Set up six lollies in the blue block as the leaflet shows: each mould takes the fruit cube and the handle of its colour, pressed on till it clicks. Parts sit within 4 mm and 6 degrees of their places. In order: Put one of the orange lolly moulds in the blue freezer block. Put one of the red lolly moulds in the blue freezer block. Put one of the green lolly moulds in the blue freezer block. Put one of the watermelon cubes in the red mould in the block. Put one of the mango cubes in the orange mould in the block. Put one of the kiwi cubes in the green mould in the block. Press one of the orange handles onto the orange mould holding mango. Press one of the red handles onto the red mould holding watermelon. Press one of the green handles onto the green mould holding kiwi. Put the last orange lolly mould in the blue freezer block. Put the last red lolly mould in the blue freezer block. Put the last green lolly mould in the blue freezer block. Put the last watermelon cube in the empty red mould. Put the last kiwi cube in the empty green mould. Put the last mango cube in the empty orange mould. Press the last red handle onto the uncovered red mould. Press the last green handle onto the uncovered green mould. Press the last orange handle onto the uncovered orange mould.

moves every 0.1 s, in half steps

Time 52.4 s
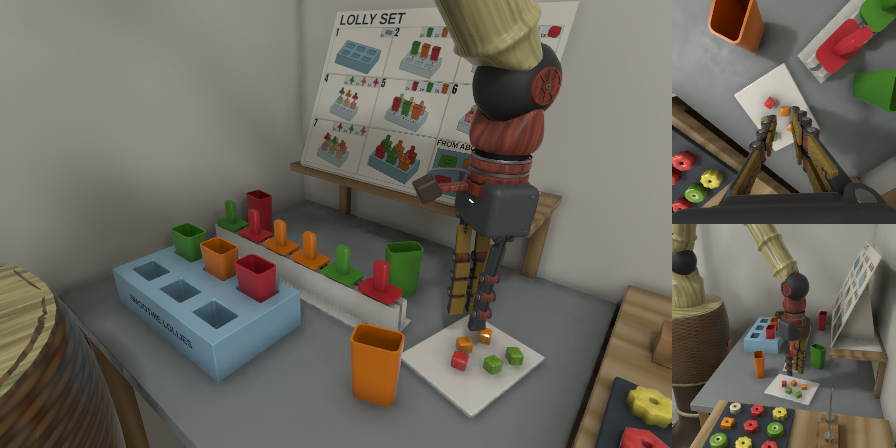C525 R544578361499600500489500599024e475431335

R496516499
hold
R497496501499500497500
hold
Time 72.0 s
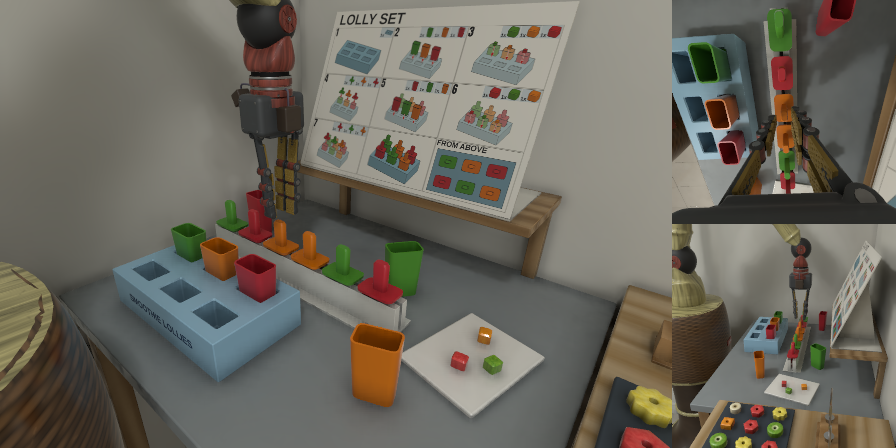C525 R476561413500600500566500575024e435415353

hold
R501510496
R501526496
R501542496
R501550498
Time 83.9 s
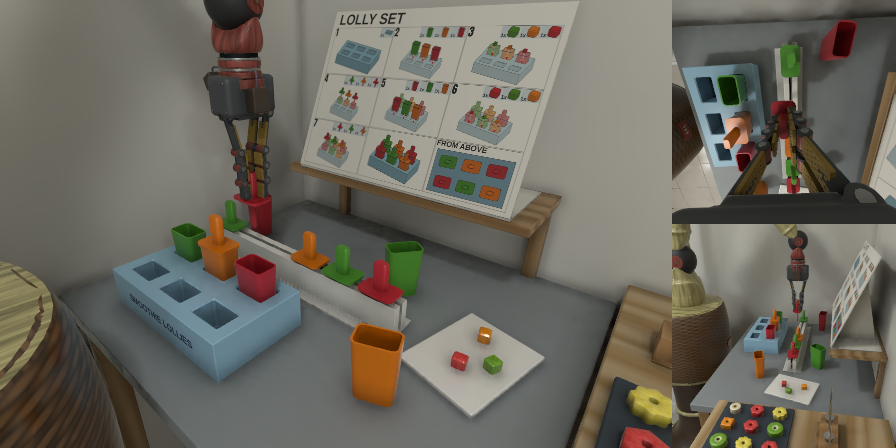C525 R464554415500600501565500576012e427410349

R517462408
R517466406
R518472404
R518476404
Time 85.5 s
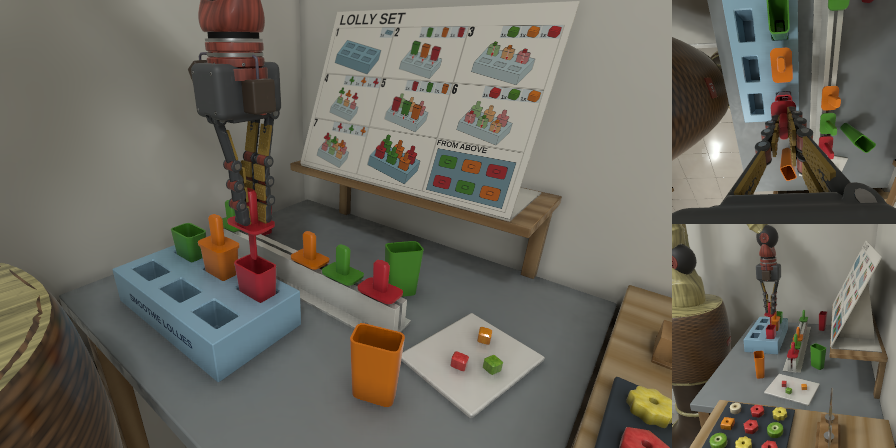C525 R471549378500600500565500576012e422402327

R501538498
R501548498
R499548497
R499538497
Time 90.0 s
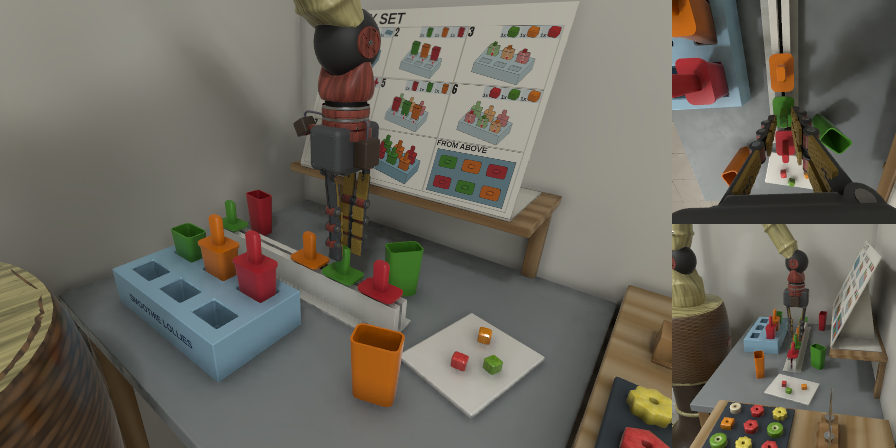C525 R503570389500600499565501576024e451419347

R499536497
R499522497
R499510497
R498502499
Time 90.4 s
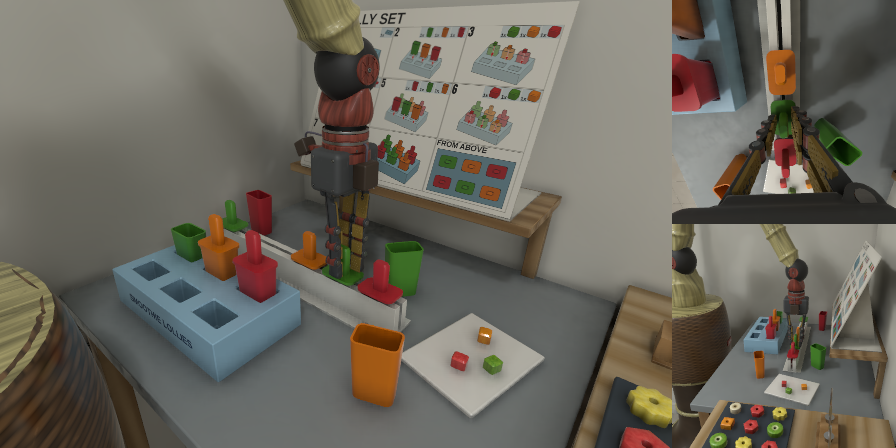C525 R503576389500600500565500576024e453422349

hold
R498498499500500500490
R498498499500500500490
R498498499500500500490
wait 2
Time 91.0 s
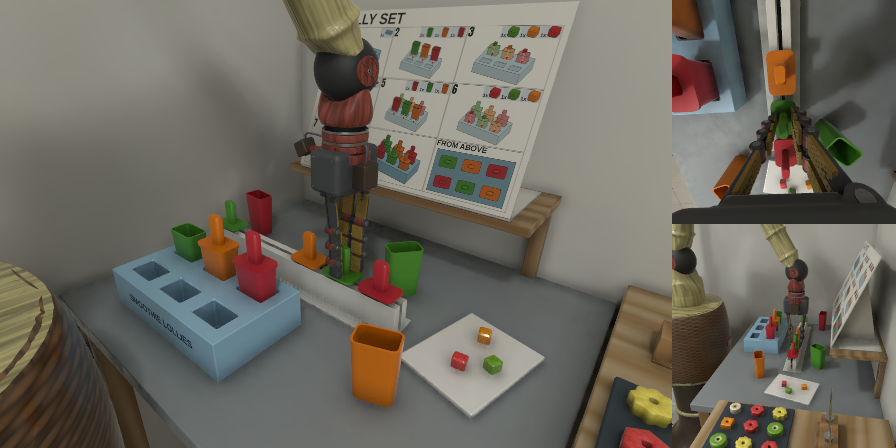C525 R503576389500600500565500576021e453423349

R499498497500500500485
hold
hold
hold
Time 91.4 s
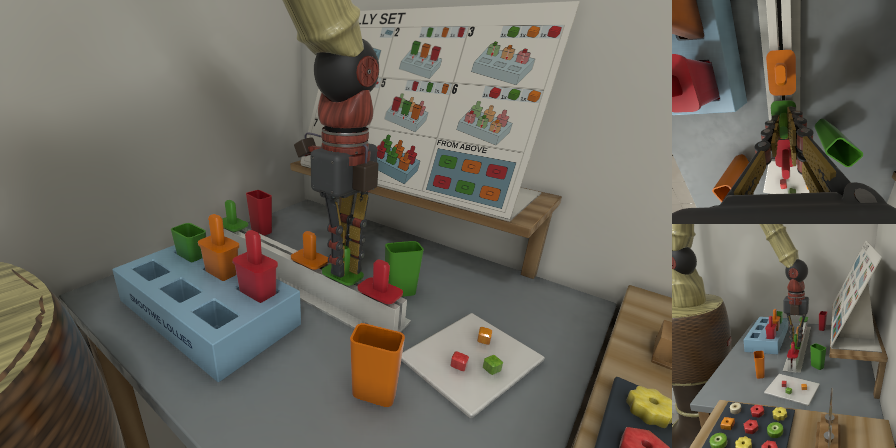C525 R503576389500600500565501576012e453423349

hold
hold
hold
R498478499
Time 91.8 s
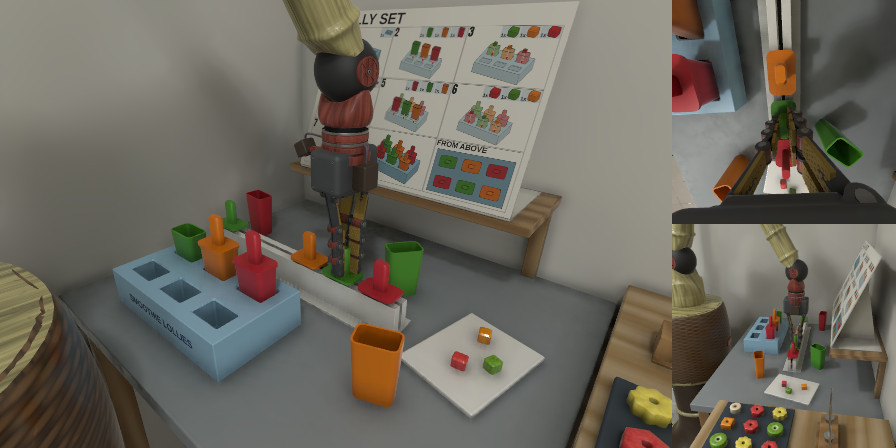C525 R503576389500600499565501576012e453423349

R498456499
R498430499
R490416498
R462416505500500500500
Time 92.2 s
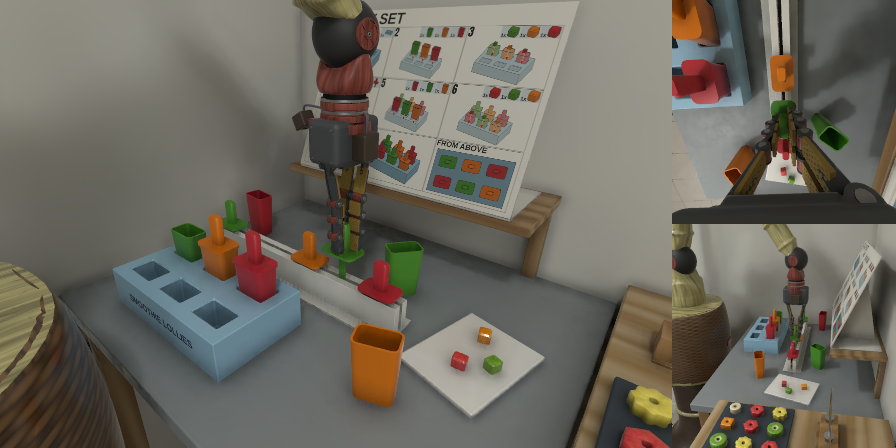C525 R502564389500600500565500576012e447416344

R431430515
R410448520
R402460524
R397470524
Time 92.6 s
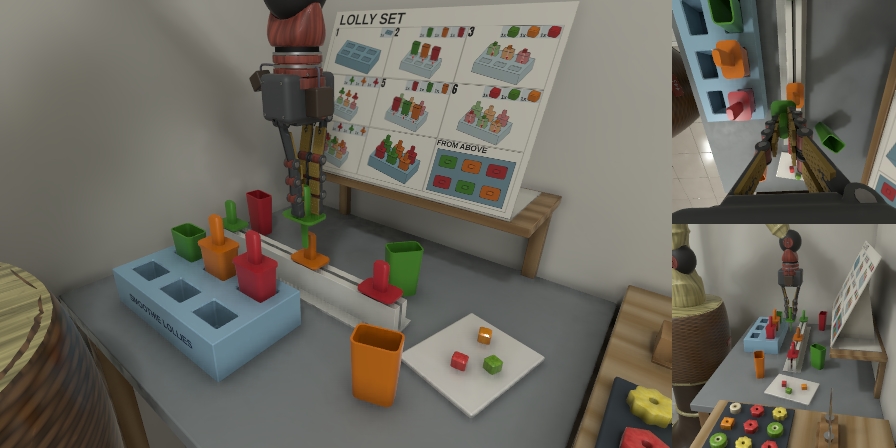C525 R485552394501600500565499576012e433408339

R398474522
R398476522
R396476522
R396480522501498503500
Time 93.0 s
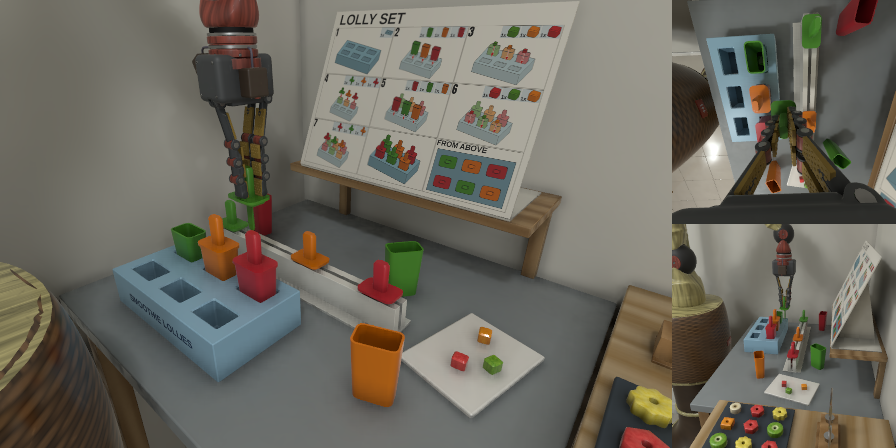C525 R464547399501600499565500576012e422404336

R396484522
R400494523
R410504520
R438516513
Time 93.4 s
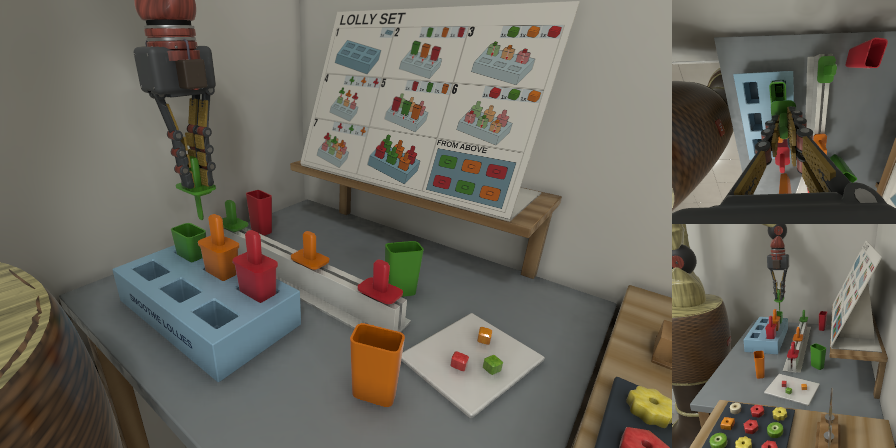C525 R443545404502600500565499576012e414402334

R468522505
R489516500
hold
hold
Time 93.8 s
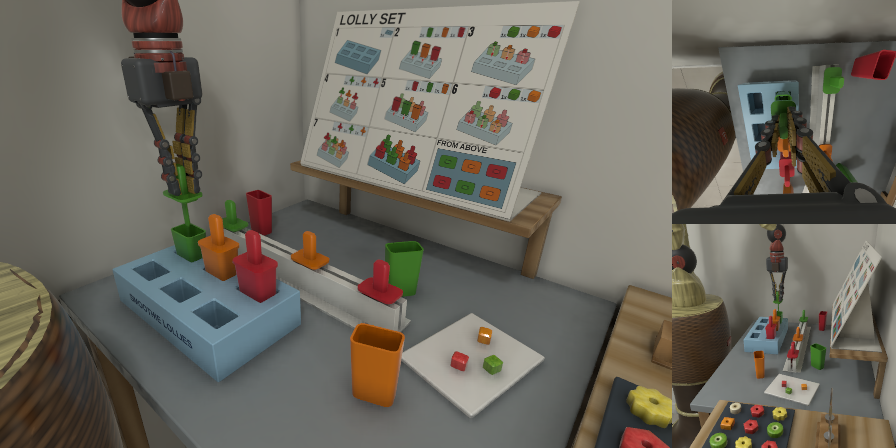C525 R439549405500600500565500576012e414403336

hold
hold
hold
R501508498
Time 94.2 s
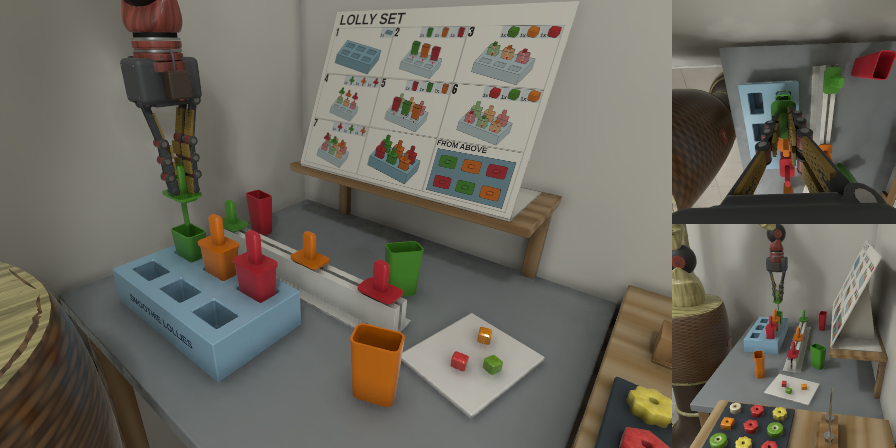C525 R439549405500600500565500576012e414403336

R499522497
R499538496
R501546498
R501546498
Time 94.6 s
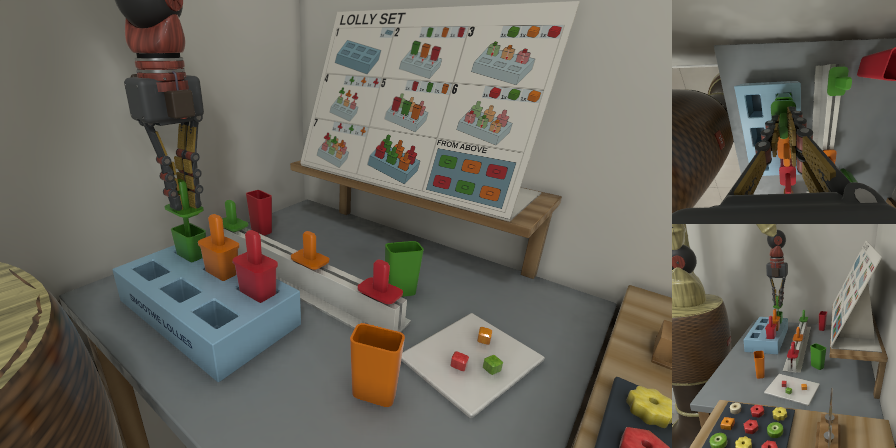C525 R439557405500600499565500576012e416406342

R501540498
R501528496
R499518496
R501510498
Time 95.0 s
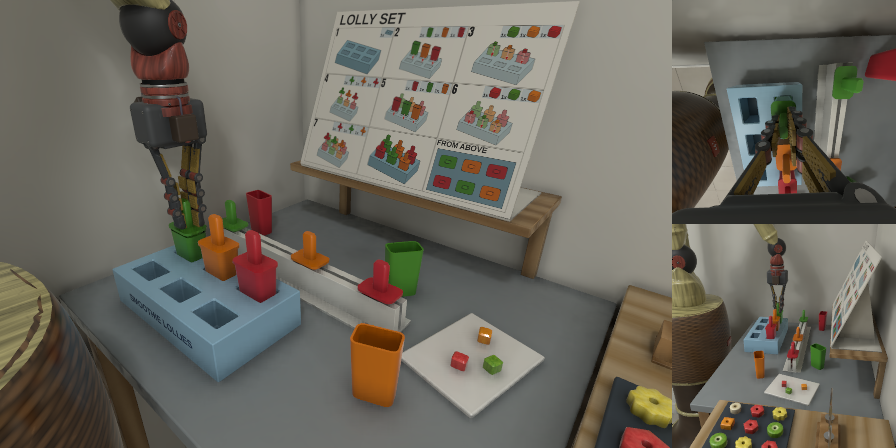C525 R439564405500600500565500576012e417409346

R501508498
R501510496
R501512498
hold
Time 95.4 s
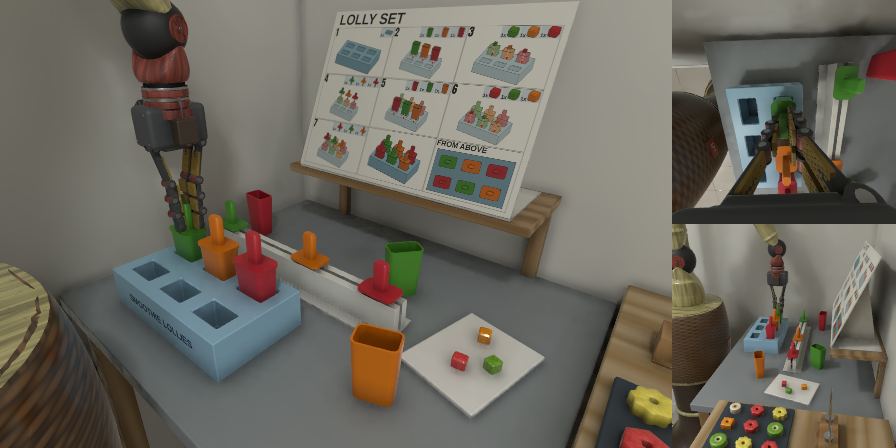C525 R439564405500600499565500576012e418410348

R499512496
hold
hold
R499504496502500501512
R499498496
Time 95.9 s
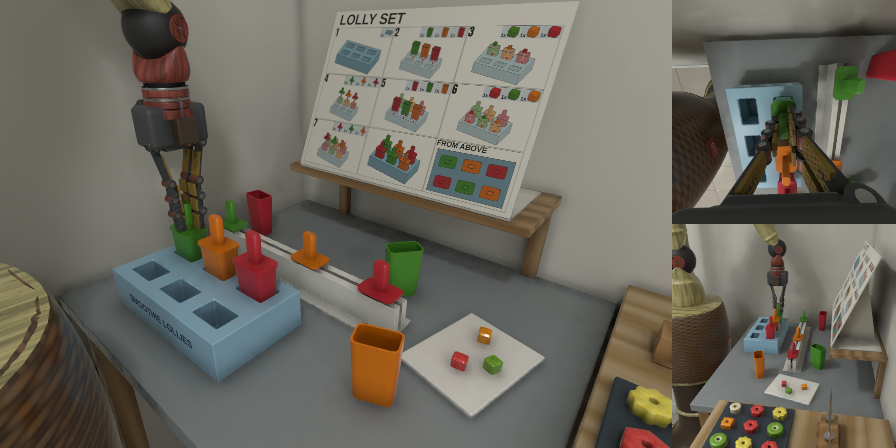C525 R439564405500600500565500576012e418410348

R499498496
R499494496
R499478496
R501456496500500500536
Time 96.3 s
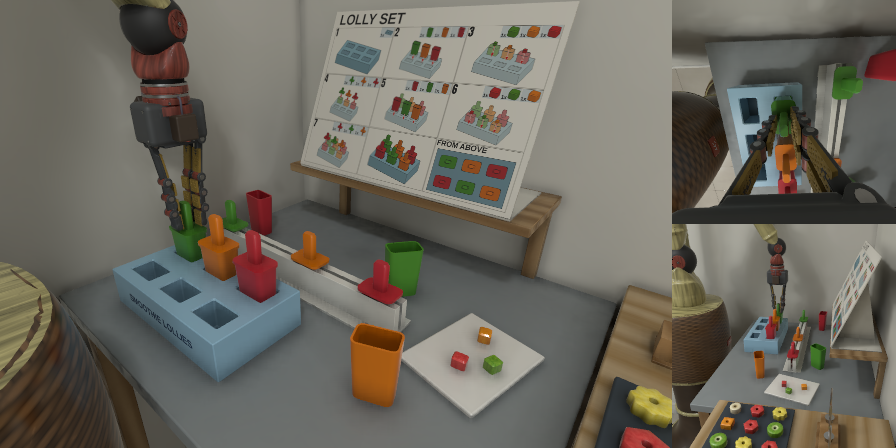C525 R439562405500600500565500576026e417409346

R505430491
R515418482500498500500
R542434462500494500500
R569464440500492500500
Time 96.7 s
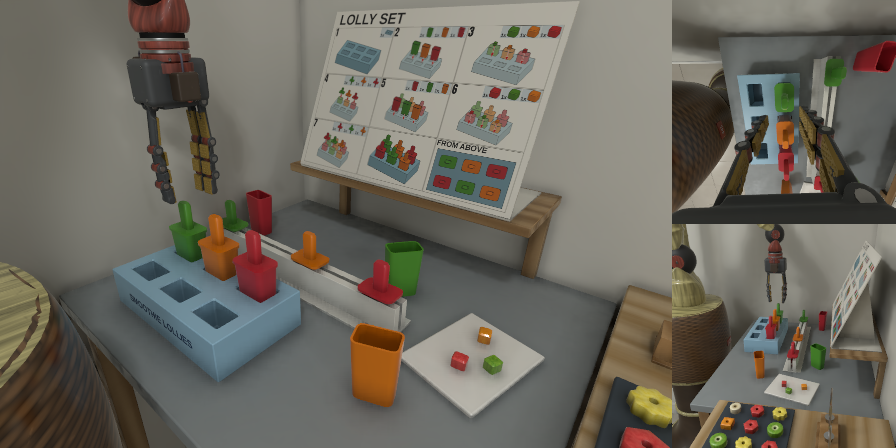C525 R444548400500600500563500578051e415403334

R586488429500490500500
R587502425498490499500
R586508427498488499500
R584512426498488499500
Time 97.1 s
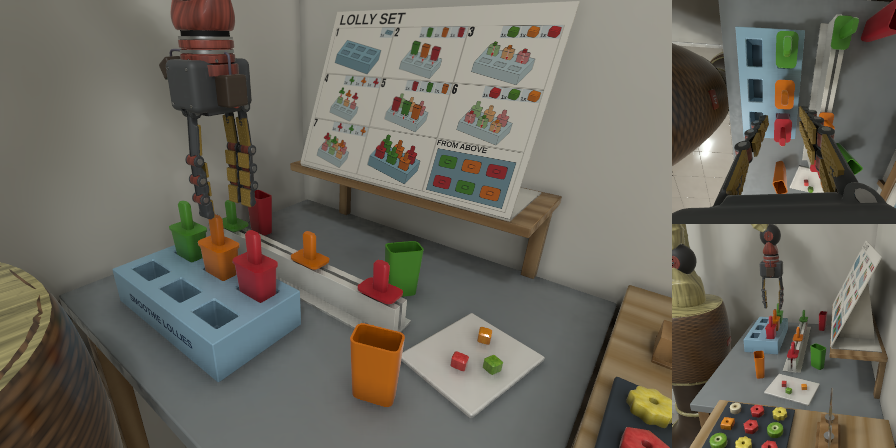C525 R463549385499600501556500583051e419402328

R584512426499488497500
R585512425497488497500
R585512425497488497500
R585512425498488499500
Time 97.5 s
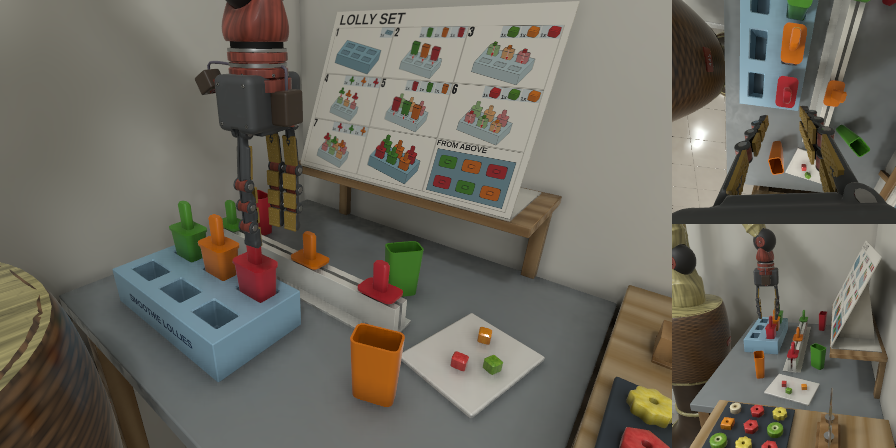C525 R480551370499600501549500587051e425403326

R586512427498488499500
R586514427497488497500
R584518426497490497500
R582520428499490497500
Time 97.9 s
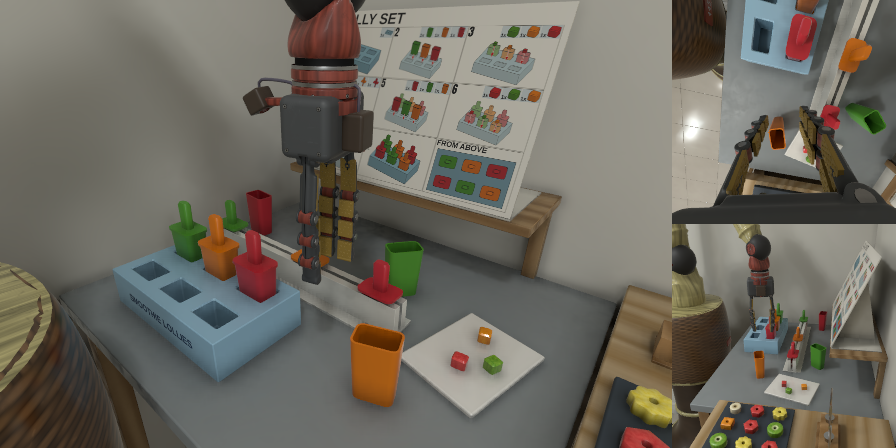C525 R499555355499600501542500591051e435406324

R578528433499490497500
R569536440499490497500
R545538459
R523532479498496499500
